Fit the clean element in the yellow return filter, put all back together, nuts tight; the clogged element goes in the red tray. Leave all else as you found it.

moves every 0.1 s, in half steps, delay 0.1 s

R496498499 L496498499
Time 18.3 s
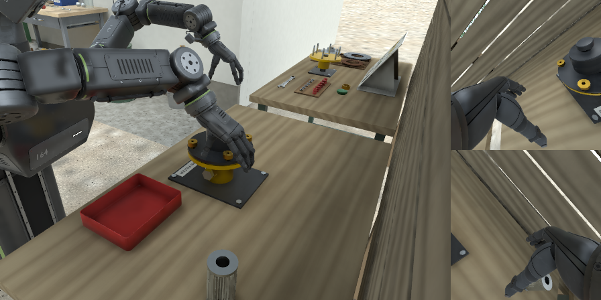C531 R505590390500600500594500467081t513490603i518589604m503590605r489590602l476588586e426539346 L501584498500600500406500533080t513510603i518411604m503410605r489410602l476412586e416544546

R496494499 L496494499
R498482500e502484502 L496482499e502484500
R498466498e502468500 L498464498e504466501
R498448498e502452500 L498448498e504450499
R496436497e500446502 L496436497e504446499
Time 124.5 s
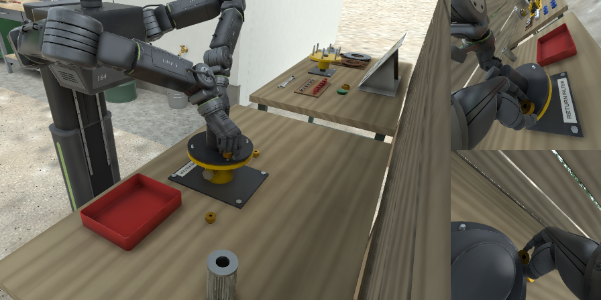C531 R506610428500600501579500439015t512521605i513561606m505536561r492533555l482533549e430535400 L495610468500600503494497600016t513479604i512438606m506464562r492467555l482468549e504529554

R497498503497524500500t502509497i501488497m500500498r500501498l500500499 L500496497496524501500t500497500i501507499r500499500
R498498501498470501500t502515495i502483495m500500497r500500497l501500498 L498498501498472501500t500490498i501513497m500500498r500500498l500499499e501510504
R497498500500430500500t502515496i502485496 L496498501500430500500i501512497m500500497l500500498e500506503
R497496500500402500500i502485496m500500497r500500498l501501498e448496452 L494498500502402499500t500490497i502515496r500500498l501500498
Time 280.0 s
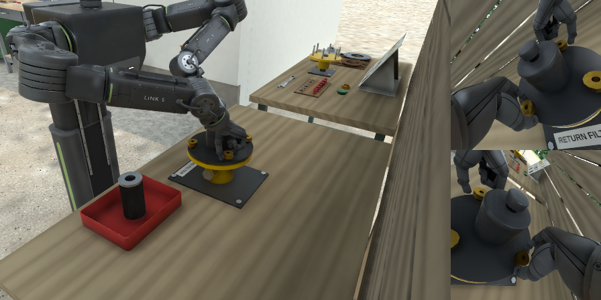C531 R506610427498600499575502566019t512518604i513561605m505536561r492534553l482533549e421551391 L495611467499600499401499512018t513482604i513438606m506464560r492468552l482467547e502529528

R498498507505392496500i500495500 L500496503502392499500i500506500e418440396
R498498507503478497500t500501500i501496499e516502513 L498496501502478499500t499500500i500501500e443446452
R495498504499562498500t500505499i501491498m500501499r500500499l500500499 L497496503500562500500t501494499i501506499m500500499l500500499
R494498502497616500500t501512497i502488497m500500497r500500497l501500498 L495496504500616500500t502487497i502511497m500500497r500500497l500500498e532490570
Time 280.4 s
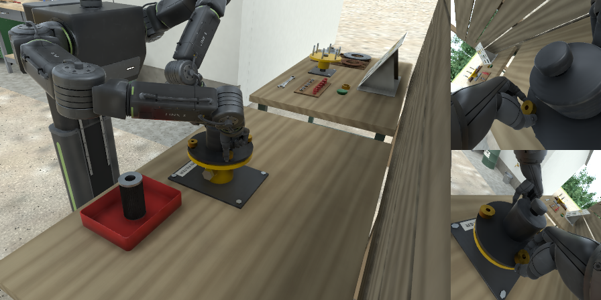C531 R507611428500600501525499597014t513521605i513558606m505536562r492534555l482533550e430558398 L496611467500600500411500454013t512479604i513443606m506464562r492466555l482467550e489517510

R494496502499632498500t502515496i502485496 L495496504500630500500t502484495i502514495e562520605
R498496504500626497500i502483495m500500497l501500498 L497498503500624500500t500486496m500500497l501500498e564532611
R497496505503614497500t504514496i502482495m500500497r500500498l500500498 L497498503499614498500t500485496i502517495m500500497r500500498l501500498e558542616
R494496505503610497500i502484495r500500498e502444509 L497496503497612500500r500500498e554560627
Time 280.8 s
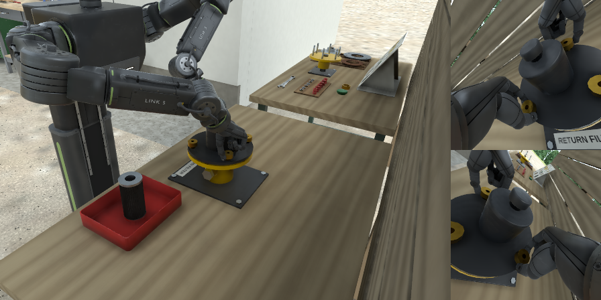C531 R506611427498600498582502557011t511523604i513557605m505536559r492534552l483533548e421547391 L495611467500600501402500522010t514477604i513443605m506464559r492466552l482467548e496517524

R494496505503612497500t504516495m500500497r500500498l500500498e512480511 L497496503498616501500m500500497r500500498l500500498e550578641
R497496505500622497500r500500498 L500498503498622501500r499500498l500500498e538578636
R500496506499630496500 L498498504500630500500e519556611
R500494506496628495500t505515496m500501498r499501498l500501498e563500549 L498498504497628500500m500500498r500500498l500500498
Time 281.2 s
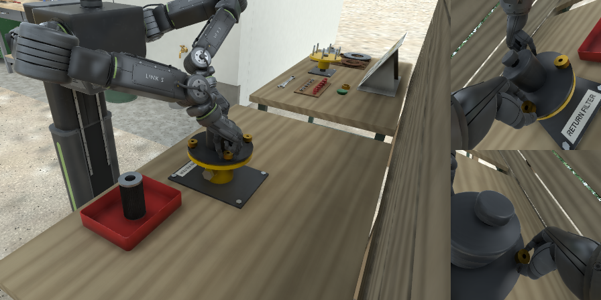C531 R506611427497600501600503504011t511524604i512557605m505536556r492533550l482533546e422540392 L495611467499600501431499572010t513477604i512443605m506464556r492466550l483467546e504528546

R500494506496610495500e563494554 L497498503496610501500e488464510
R498496504497590497500e558480558 L500496500494586500500e492472494
R498496504499576498500e554468562 L502496499496572498500t502487496m500499499r500499499l500499499e508528509
R500494503497564500500t506516495i502485496m500501499r500501499l500501499e549468563 L502496499496562498500
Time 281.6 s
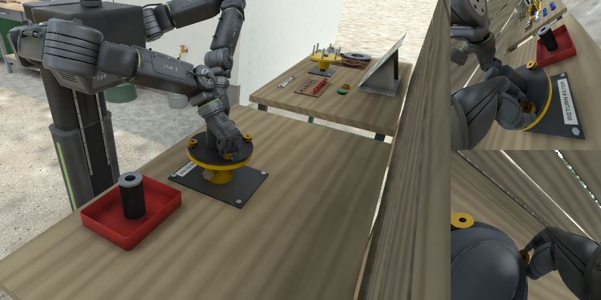C531 R506611428500600501574501433012t511523604i513556605m505537554r491534548l482534544e431539400 L495611467500600501501499600010t512476604i512443605m506464554r492466548l482467544e503527553

R501496504497542500500 L498498501497544500500
L498498501t500484495i503515495m500499499r499499499l500499499
R500496503
L497498500500502500500
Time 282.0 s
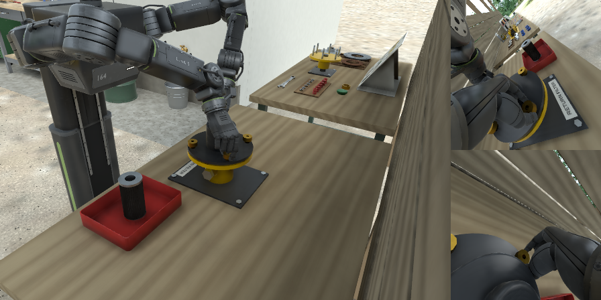C531 R506611428500600500552500415012t511523604i512557605m505538553r492535547l482535543e437534408 L495611467500600499528500596011t514477604i513444605m506463553r492465547l482466543e505535556

hold
R498498501
hold
hold
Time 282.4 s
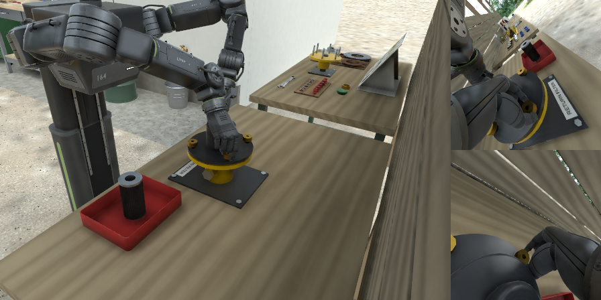C531 R506611428500600500552500415012t512523604i512557605m505538553r492535547l482535543e437534408 L495611467500600500529500596011t514477604i513444605m506462552r491465547l482465543e506535556

hold
hold
R500498503500476500500t503508498i501492498 L498498501500474500500t499492498i501508498
R501496502500450500500t499500500i500500501 L498498501500450500500t501500500i500501500e486442478
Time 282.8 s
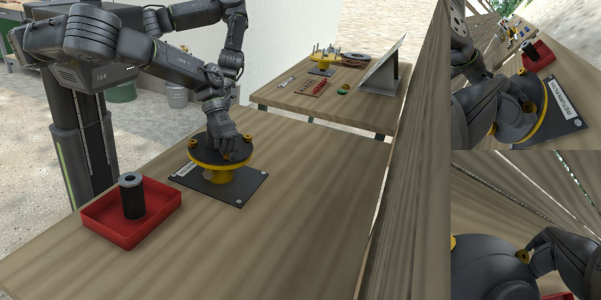C531 R506611428500600500552500415012t512523604i512557605m505538553r492535547l482535543e437534408 L495611467500600500528500596011t514477604i513444605m506462552r491465547l482465543e506535556

R501494502500430500500t500499500i500501500 L496496501500432500500t500501500i500499500
R500494500502416499500t500498500i500501500 L494498500501420502500t501502500i500499500
R500498500502396499500t500498500i500501499e446498449 L497500500500398500500t500502500i500499500e511540498
R498498501500382500500t500498500i500503500 L502496499499380498500t500503500i500498500
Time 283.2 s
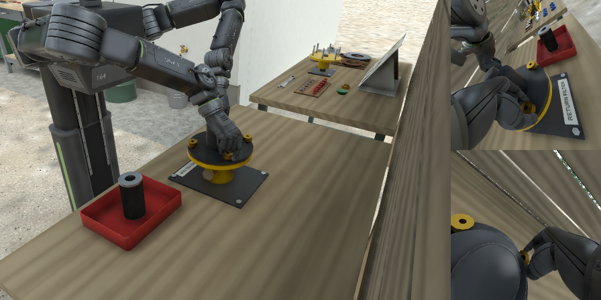C531 R506610428500600500582500443016t512521604i512559606m505538553r492535547l482535543e432534402 L495611467499600502489498599015t514479605i513441606m506462552r491465547l482465543e504529554

R496500501500380500500t500497500i500503500 L503494497495376497500t500503500i500498500
R496498501502386499500 L500494497495384497500i500499499e507524431
R499496498502392499500m500499504r500499503l500499502e472530471 L499496498497392497500t500502500i500500499m500501502r500500501l500500501e497496410
R502494499502398496500m500500505l501498503e476574466 L497498500499398498500t499501500m500501505r500501503l500501503e483466391
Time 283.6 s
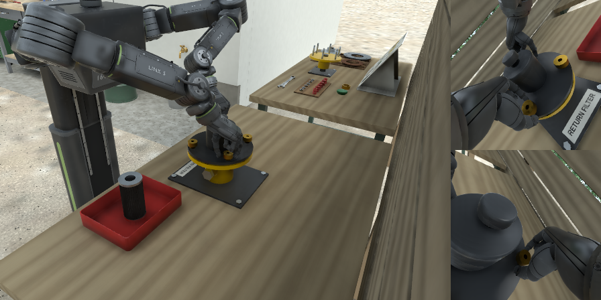C531 R506611428498600499600502508020t512518604i512562606m505538553r492535547l482535543e423533395 L495611467500600500427500569019t514482605i514439605m506462552r491465547l482465543e506536549

R502496499502400496500m500500505r500498504l500499503e481614466 L497498500502400499500i499500500m500502506r500501506l501503504e469440384
R497498497503392497500m500500505r500500505 L497500500502392499500m500501506l501502504e450424371
R496500498503378500500t501501500i501497500m500499505r500500505l500499504 L498500501502378499500t499499500i499499501m500500506r500500506l501501505e428420359
R496498501504364499500t501505500i501493500m500499504l501499504 L500498503502366499500t500495500i500504500e411424360
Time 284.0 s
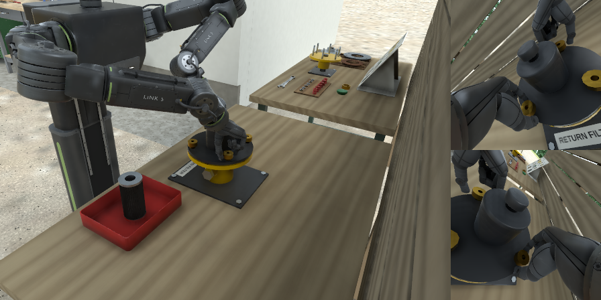C531 R506611427498600499577502564020t512517604i512562606m505537559r492533553l482534546e420548390 L495611467499600500401500514019t513483605i513439605m506464559r491466552l482467547e502528530

R497498505504360499500t500505500 L500496503502362499500t500495500e407440374
R498498507503422497500t500504500i500499499 L498496501502422499500t500495500i500506500e431456422
R497498505502514499500t500501500i500495499e488496492 L498496501500512500500t500498500i500503500
R497498503499590498500t500505499i501490498m500500499r500500499l500500499 L497496503500588500500t500492498i501508498m500500498r500500498l500500498e512480542
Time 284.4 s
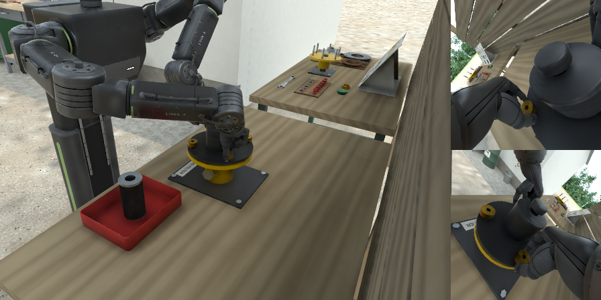C531 R507611427499600500525500597014t513521604i513559606m505537562r492534555l482533550e430558398 L495611466500600500411500454013t513479605i513442606m506464563r491466556l482467550e489517510

R494496502499628498500t501511497i502486497m500500497r500500497l500500498 L495496504500626500500t501486496i502514496m500500497e549504587
R497496503500630497500t501512497i502484496 L494498502500630500500t500484495i502515495r500500497l501500498e563522607
R498496504502620496500t501512497i502482495m500500497l501500498 L497498503500622500500t499484495i502517495m500500497l501500498e568542618
R495496504503612497500t501512496i502482494m500500497r500500498l501501498e495418507 L497498503500614500500r500500498e567560630
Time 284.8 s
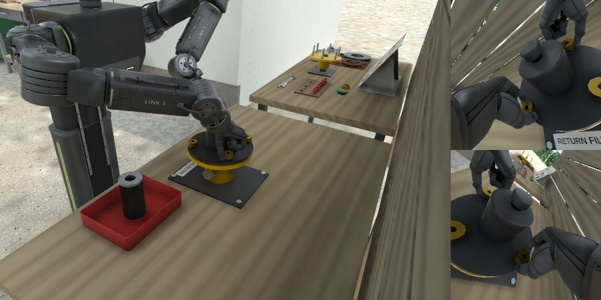C531 R506611427498600499581502559011t513524604i513557606m505537560r492534553l482533548e421550391 L495611466500600500402500520011t515477604i512443605m506463560r491466553l482467548e493516520

R495498504502612499500t501513496r500500498e506456510 L498496504498614501500i503517495m500500497r500500498l500500498e562578645
R497498503500616497500m500500497r500500498l500500498 L498496504497618500500r500500498l500500498e547584644
R498496501499624496500t502513496r500500498l500500498 L500498506497624500500e529570628
R498494501499630496500 L500498506500630500500t498485495m500500497r500500498l500499498e513548597
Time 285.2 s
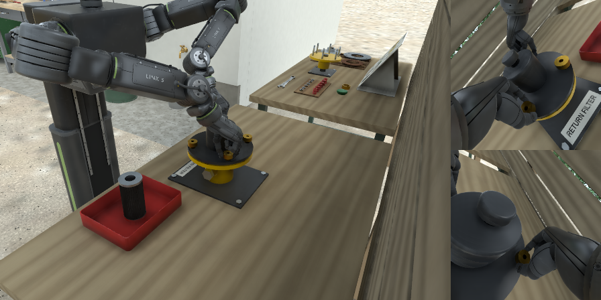C531 R506611428498600500600502496011t512523604i513556605m506537556r492534551l483533546e421540392 L495611467500600501436499577010t514476604i513443605m506463557r492466551l482467546e504527542

R498494501499622496500m500500498r500500498l500501498e563496551 L500498503498622501500
R498496501497606497500e562488557 L501496502496604501500e493486517
R497496503499590498500e560472564 L504496499494588500500t500487496m500499498r500499498l500499499e502514511
R497496503497574500500t502512497i502489497r500501499e552464563 L503496497494572500500t500490497i502513496m500499499e511554519
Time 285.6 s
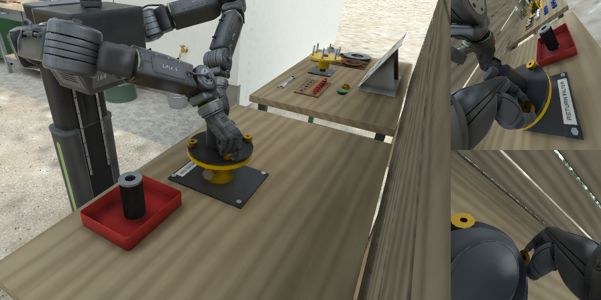C531 R506611428500600501579501439011t512522604i513555605m506537554r492534549l482534544e430539399 L494611467500600502494498600009t513475604i513443605m506463554r492466549l482466544e504530554

R498496501497526500500t501504499i501496499r500501500 L503496497496524501500t499496499i500504499m500500501r500501500
R498496501497474500500t500499500i500501500m500500501r500500501e490478498 L500496500497472503500t499499500i500499500m500501501r500501501l500501501e502510509
R497496500500432500500t501498500 L497498500500434500500t498500500i499498500e503520513
R496496498501404502500t501498500i500502500 L497498500500404500500t499501500i500498500
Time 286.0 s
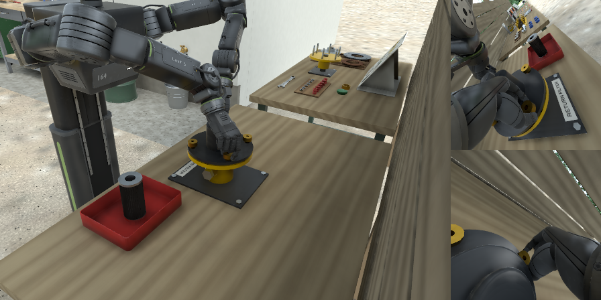C531 R506611428500600500568500426014t512521604i513557605m506537554r492534549l482534544e435534405 L495611467500600501510499600012t514477604i513441605m506463554r492466549l482466544e505534556

R497498500501384502500t500498500i500502500e442498447 L502498499499384498500t499502500i500498500
R497500500500376500500t500498500i500502500 L505494496495374497500t500503500i500498500
R496500501502376499500e451520455 L503494495495374497500e508520427
R496498498502382499500i500501500m500500503r500500502l500500502 L499494496497382497500t500502500m500500501r500500501e502490404
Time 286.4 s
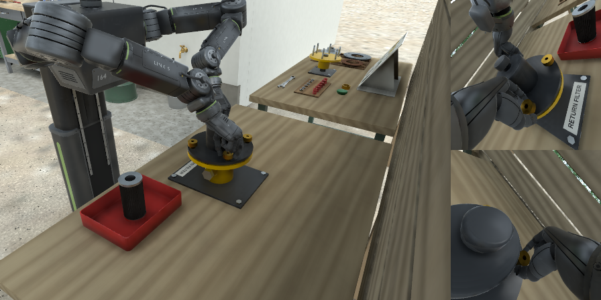C531 R506611428498600500599502484017t512518604i513560605m506537555r492534549l482534544e426533397 L495611467499600501447499585016t513479604i513438605m506463554r492466549l482467545e507541555

R499496498503390497500i500501500m500500505l500499503 L497498497499390498500t500502500i500501500m500500504r500500502l501500503e490456387
R502496499502396496500m500500505l500499502 L496498498500394497500t500502500m500500505e477430378
R500496500502390496500r500500502l500500501 L498500501500388497500t500502500m499500505r500500502e455414362
R498498501503378497500m500500502l500500501 L500498503503376497500m499500504r500500502l500500503e434406353
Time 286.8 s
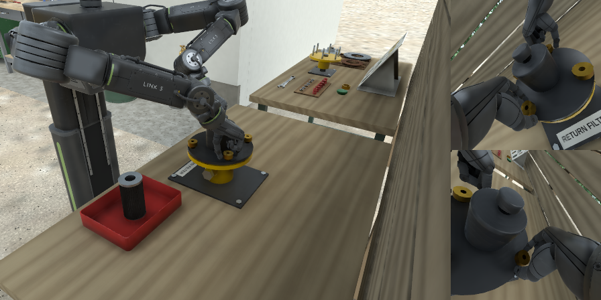C531 R506611428498600499589502546018t512518604i513561605m506537560r492534551l482533546e421540392 L495611466499600499406499534017t513481604i513439605m506464558r492466551l482467547e506536539

R497498500504366499500m500500502r500500502 L500498503503368497500l500501502e420414358
R497498503504366499500t500501500i500498500r500500503l500499504 L500496503503368497500t500498500i500502500m500500502r500500503l500500502e417432376
R498496507506392498500t500504500i500497500 L498496501502392499500t500496500i500505500r500500503e435460409
R497496508503426497500i500499500 L498496501500426500500t500496500e456480443
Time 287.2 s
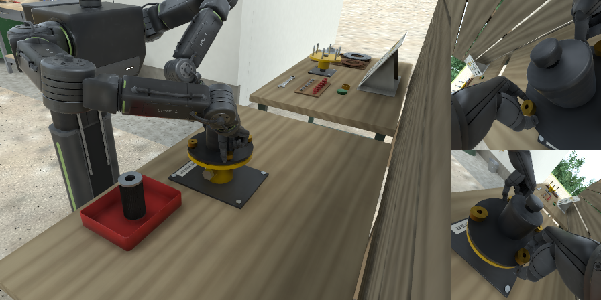C531 R506611427499600499533501594018t512518604i512562606m506536562r492534554l482533549e427554395 L495611467500600500408500462017t513481604i513440605m505464562r492466554l482467549e495522516

R497496505502460499500t500504501 L498496501500460500500t500496500i500505500
Rt500503501 L497498503500482500500t500499500i500500499
R497498503t500503500 Lt500495499i500507498r500500499
Rt501503499i501494499 L497498503t501490497i501513496m500500498r500500498l500500498
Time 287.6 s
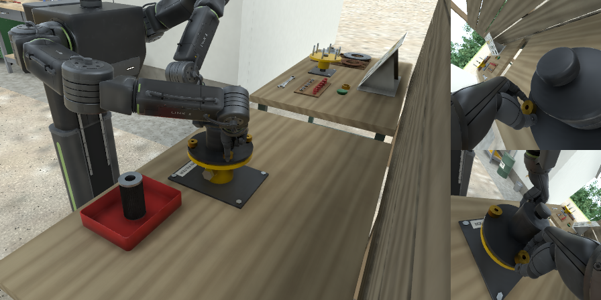C531 R506610428500600501509499600014t512522605i512561606m506537562r492534555l482532550e434557401 L495611466500600500420500440014t513479604i513441605m505464562r492466556l482467550e489519508

Rt501509497i501488497m500500498r500500498l501501498 Lt501485496i502519495m500500497r500500497
Rt501514496i502484496m500500497 Ll501500498
Rt501515495i502485496r500500497 Lm500500497r500500498l501499498
Rt501516495i502485496m500500497l500500498 Li502517495r500500498
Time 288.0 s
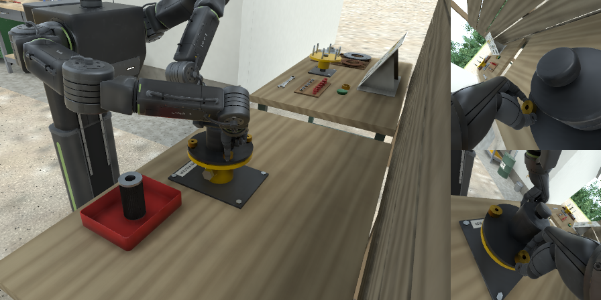C531 R506611428500600501509499600011t513523604i513557605m506537560r492534554l482533549e434557401 L495611467500600500420500440011t513477604i513443605m505464559r492466553l482467548e489519508

R497498503r500500498 Lm500500497r500500498l500500498
Rm500500497r500500498l500500498 Lr500500498l500500498
Rr500500498l500500498
Lm500500498r500500498l500500498
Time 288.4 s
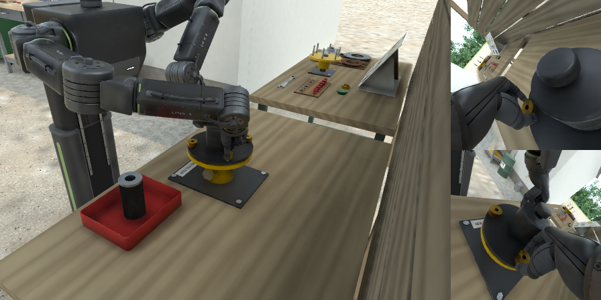C531 R506611428500600501509499600011t513524604i512557605m506537556r492534551l482533546e434557401 L495611467500600500420500440011t513477604i512443605m505464556r492466550l482466545e489519508

Rm500500498r500500498l500501498
hold
Lm500499498r500499499l500499499
R498498504500512500500t502522492i504479493m500501499r499501499l500501499 L497498503500514500500t502480493i504523492e493490498
R498498504497542500500t502525490i504476491m500501499l500501499 L497498503500544500500t502476491i504525490
R497498503497570500500t503526490i504476491m500501499 L497498503500572500500t502475490i505527489r499499499e494468521
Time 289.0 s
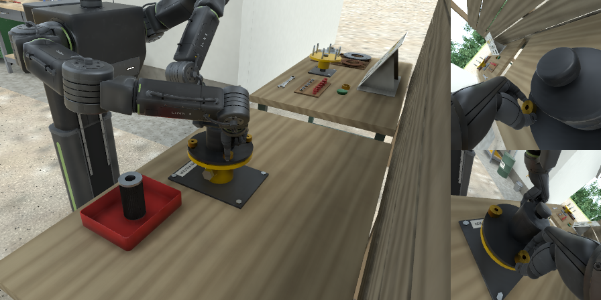C531 R506611428500600501510499599011t513524604i513556605m506537554r492534548l482534544e433557401 L495611466500600500419500441011t513477604i512443605m505463553r492466548l482466543e489519508

R497496503500588500500r500501499l500500499 L498498501500588500500t502477492i500524491
R497498503502592499500e446464459 L498498501500592500500t506480493i495520492m500499500e529496555
R495496504502594499500t510525490i494477490r500501499 L495496507500594500500t507477492i502523491r500499499e551518578
R495496507500594500500t513523490i491477489r500501499 L497496508500594500500t505474490i505525490e559530589
